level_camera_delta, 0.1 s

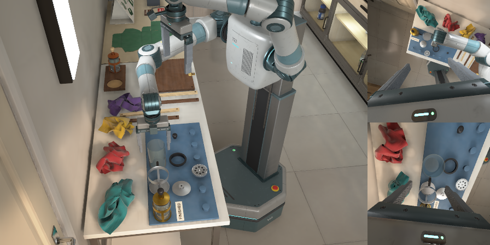R -140 1184 1154, 0 100 -1, 99 0 12, 110. L -31 729 1143, 0 100 0, -56 1 83, 128. Base. Camera 1377, -1 67 74, 100 1 0

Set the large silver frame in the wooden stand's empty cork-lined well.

R502501495501500500500 L502502492501500500500 B520542502
